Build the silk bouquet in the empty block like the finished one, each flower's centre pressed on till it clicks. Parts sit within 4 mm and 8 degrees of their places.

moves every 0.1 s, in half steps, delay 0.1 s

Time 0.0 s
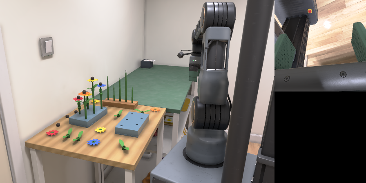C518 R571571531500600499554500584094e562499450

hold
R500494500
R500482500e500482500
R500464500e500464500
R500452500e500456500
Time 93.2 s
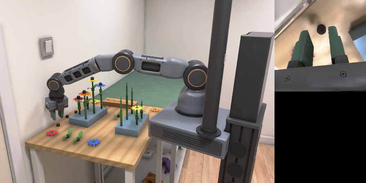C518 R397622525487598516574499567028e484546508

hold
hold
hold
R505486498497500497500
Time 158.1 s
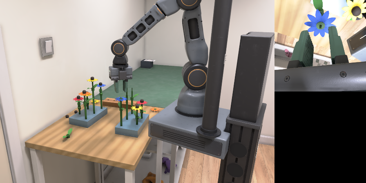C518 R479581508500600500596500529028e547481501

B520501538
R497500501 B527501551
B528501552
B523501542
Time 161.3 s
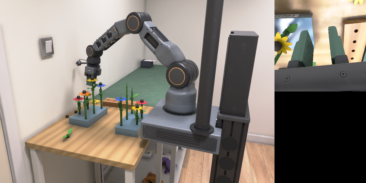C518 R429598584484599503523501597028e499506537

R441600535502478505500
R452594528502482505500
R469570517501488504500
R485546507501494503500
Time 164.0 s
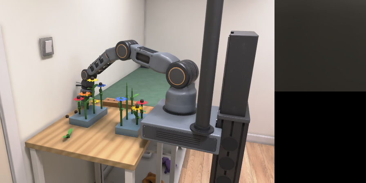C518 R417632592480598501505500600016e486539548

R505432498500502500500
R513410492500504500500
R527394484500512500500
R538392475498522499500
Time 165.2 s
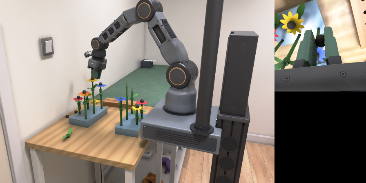C518 R441582571483598512557500582016e512491525

R560466417498548499500
R560472413498548499500
R557480408499548497500
R554486406499548497500
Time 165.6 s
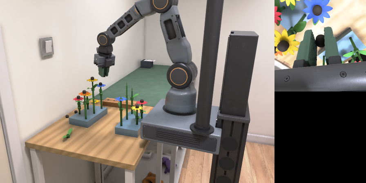C518 R455574554488598517583500556016e527483513

R553494402498548499500
R554500400498544499500
R555506396498542499500
R552514397498540499500
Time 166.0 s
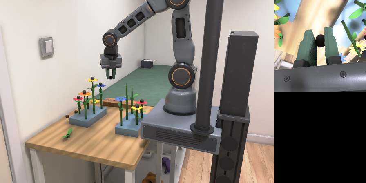C518 R466572533495598520597500525016e540480505

R552528406498534499500
R547536419499528497500
R533536448499520497500
R517532474498510499500
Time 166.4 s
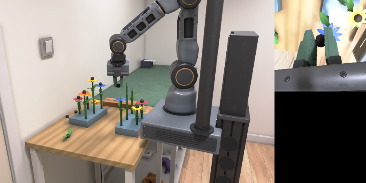C518 R477577513500598521600500500016e547480503

R505520491500504500500
R501510496500502500500
hold
hold
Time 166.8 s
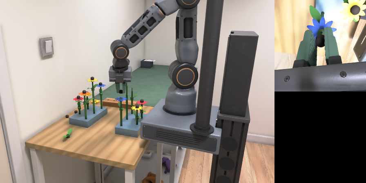C518 R480581510501598521600500495016e546480503

hold
R500502500
R500506500
R500510500
R498512499
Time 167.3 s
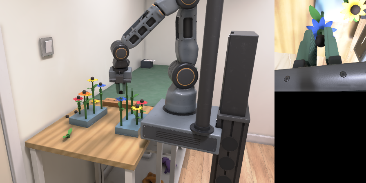C518 R480582510501598521600500495016e545480503

R500512500
R500512500
R500512500
R500512500
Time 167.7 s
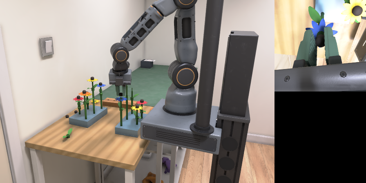C518 R480585510501598521600500495016e543480503

R500510500
R500510500
R500508500
hold
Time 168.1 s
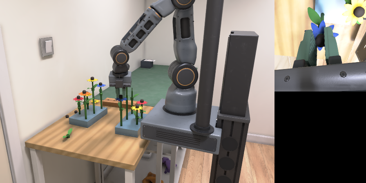C518 R479587509501598521600500495016e541480503

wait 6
R500506500
R500512500
R500516500
R502520501
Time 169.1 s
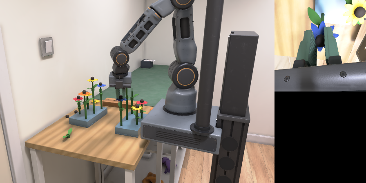C518 R479587509501598521600500495016e540480503

R502520501
hold
R501518503
hold
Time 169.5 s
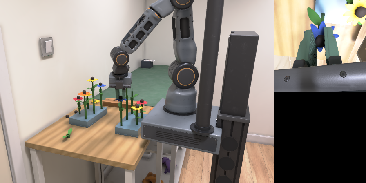C518 R479588509501598521600500495016e540480503

hold
R502510501
R502504501
R501502503
R501500503500500500511
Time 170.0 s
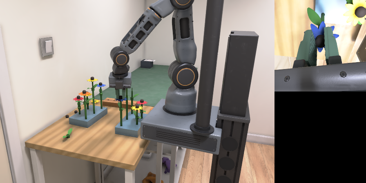C518 R479588509501598521600500495016e540480503

R502498501
hold
hold
hold
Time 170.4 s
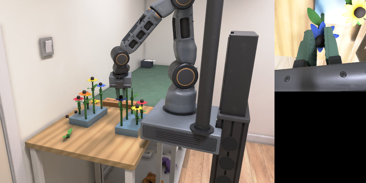C518 R480588509501598520600500495018e540480503

hold
hold
hold
R499484502
R502464507
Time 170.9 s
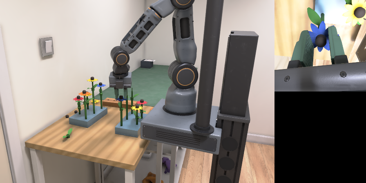C518 R480587509501598521600500495027e540480503

R507438528498502499500
R516424552496504499540
R530432578496504501540
R544454598496504501540
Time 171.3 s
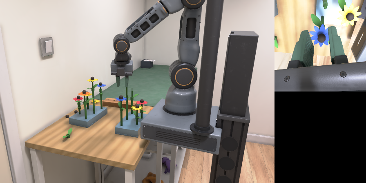C518 R482574517501598518600500493027e551480503

R556488606494506500540
R561520606494508500540
R563548600494508500536
R562564591494506500500
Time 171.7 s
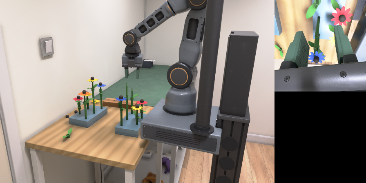C518 R494573540501599513599500488047e558481498

R560576584494506500500
R562584578494508500500
R560590571494508500500
R559596567494506500500
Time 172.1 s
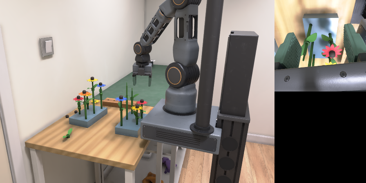C518 R507589557501600507599500483070e546480505

R556598564494506500500
R556598559496506501500
R554596552496504501500
R548590544496504501500
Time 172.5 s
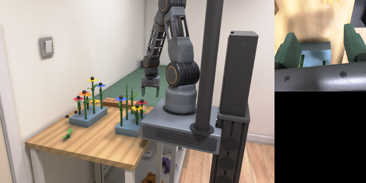C518 R519610571500600501598500479070e535485529

R536570531
R523546520
R510522508
hold
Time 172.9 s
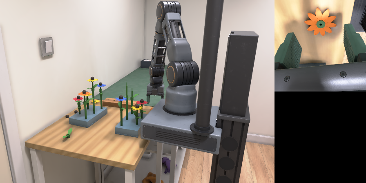C518 R525623577500600499598500478070e534494546

hold
R500516500
R500534500
R500540500
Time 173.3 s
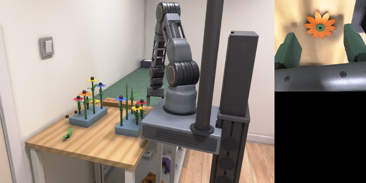C518 R525626577500600500598500478070e534495548

R500536500
R500526500
R500514500
R500506500
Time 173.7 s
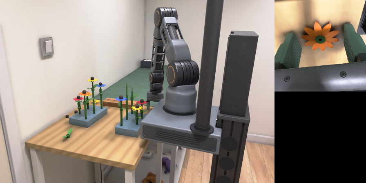C518 R525632577500600500598500478070e532500554

hold
hold
R500500500500500500482
hold
hold
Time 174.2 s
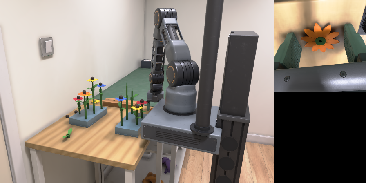C518 R525633577500600500598500478070e532501555

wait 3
R500500500500500500495
hold
hold
R500484500
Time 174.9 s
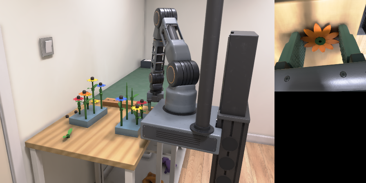C518 R525633577500600500598500478056e532501555

R499464497
R487438489
R469418479
R456406468500502500500
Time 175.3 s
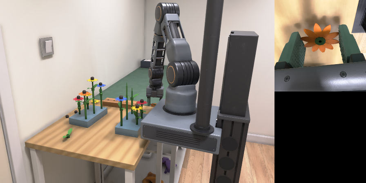C518 R524623575500600500598500478056e533495548

R447400456498506499500
R441404450498506499500
R435408444499506502500
R435416437499508502500
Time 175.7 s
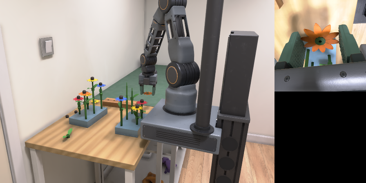C518 R512602566501600500597499475056e535484525

R432422432497508501500
R433434430497506501500
R439444432497504501500
R456462449
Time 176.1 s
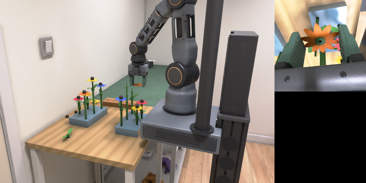C518 R498586551500600501595500470056e543480508

R474480470498502499500
R486492487
R492496493
hold
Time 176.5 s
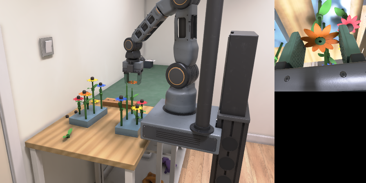C518 R493582545501600500595499469056e546480505

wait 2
R500502500
R499506497
R496510494
R496510494
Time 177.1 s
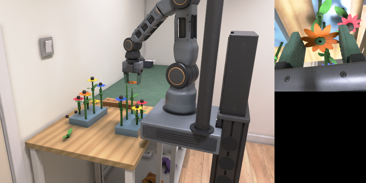C518 R492582545500600500595499469056e545480505

R497510497
R499512497
R498512499
R500510500
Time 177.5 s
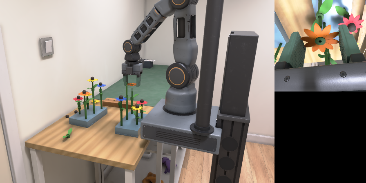C518 R492585544501600500595499469056e544480506

R500510500
R500512500
R500512500
R500510500
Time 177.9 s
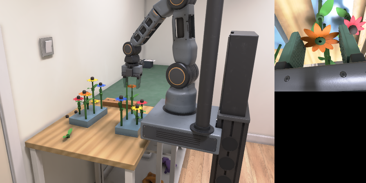C518 R492587544501600500595499469056e542480507

R500510500
R500512500
R500512500
R500510500
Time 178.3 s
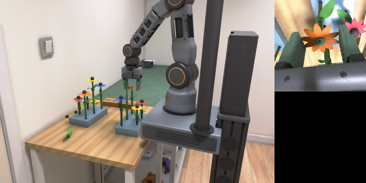C518 R491590544500600500595499469056e540480508

R500510500
hold
hold
R500500500
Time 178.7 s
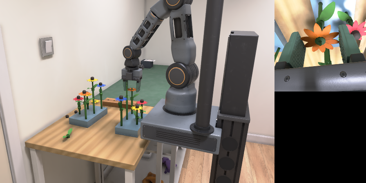C518 R491591544500600500595500469056e539480509

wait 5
R500500500500500500512
hold
hold
hold
hold
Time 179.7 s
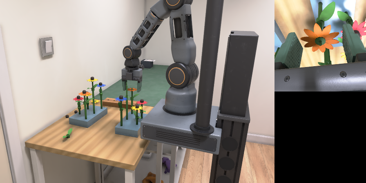C518 R491591544500600500595499469068e539480509

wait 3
R500484500
R497468501
R480454508
R456446517500500500464
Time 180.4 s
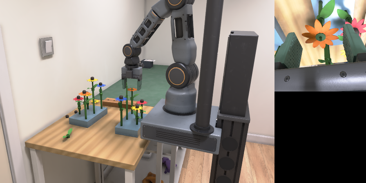C518 R491588544500600500595500469068e541480508

R426448531499500502500
R401456542497502501500
R388474548494502500500
R384488549493502502500
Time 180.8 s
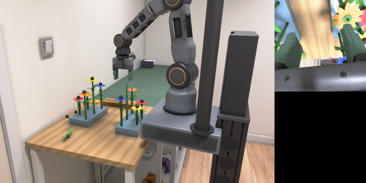C518 R477577550500600499595500468067e536481511

R382502546492502504500
R382514542492502506500
R381528537492502506500
R383536534492502506500
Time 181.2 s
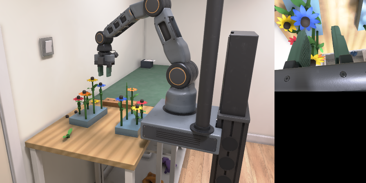C518 R451577560499600493594499467032e516489523

R386548524492502506500
R390558517492502506500
R398572507492504504500
R409586500492504504500
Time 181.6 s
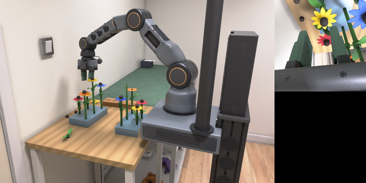C518 R427586565496599486594499465032e497505532

R430596495494502504500
R455596495494500504500
R476576496
R490550499
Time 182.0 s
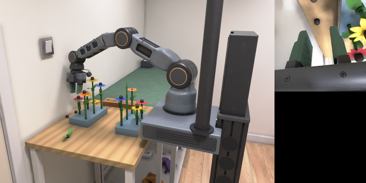C518 R412606565494598481593499464032e484525537

R498524499499502502500
hold
hold
hold
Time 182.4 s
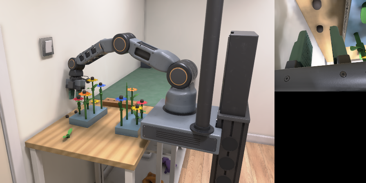C518 R410612565493598480593499463032e483530537

R498508499
R497516501
R495524502
R495526502
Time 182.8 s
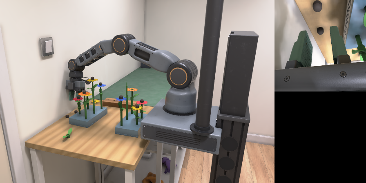C518 R410615565493598480593499463032e482531538

R497532501
R498532499
R500534500
R500534500
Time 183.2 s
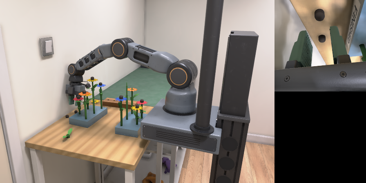C518 R409621565493598480593499463032e481536538

R500534500
R499530502
R500528500
R500524500
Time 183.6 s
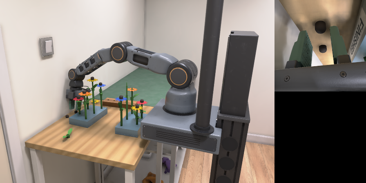C518 R409629565493598480593499463032e480540539

R500518500
R500510500
R500504500
hold
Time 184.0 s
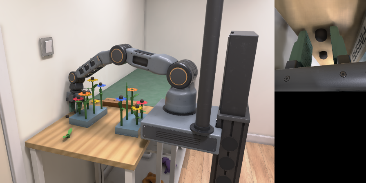C518 R409632565493598480593499463032e479543539

R500500500500500500468
hold
hold
hold
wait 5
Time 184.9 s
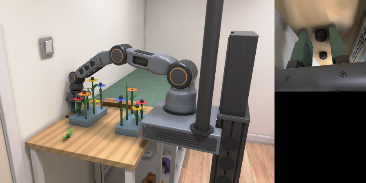C518 R409632565493598480593499463025e479543539

hold
hold
hold
R500486500
R500470500
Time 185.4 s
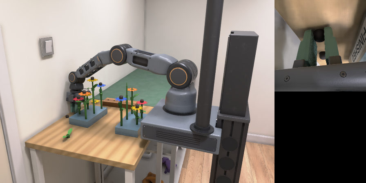C518 R409632565493598480593499463016e479543539

R500454500
R500448500
R500446500
R500444500
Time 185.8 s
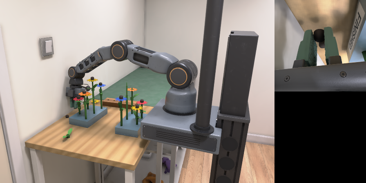C518 R409623565493598481593500463016e480537538

R506438500
R515428501
R533414503
R552406503
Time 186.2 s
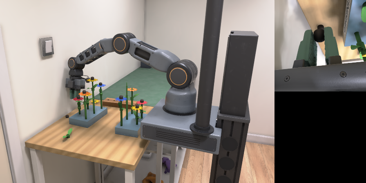C518 R411609565493598481593500463016e483528537

R571404501500498500500
R585410498
R596422491
R604434487501498498500
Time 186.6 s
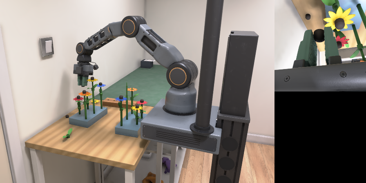C518 R425589565492598481593500464016e496508534

R610448481499496497500
R617464475499496497500
R617482468
R619494463500496500500
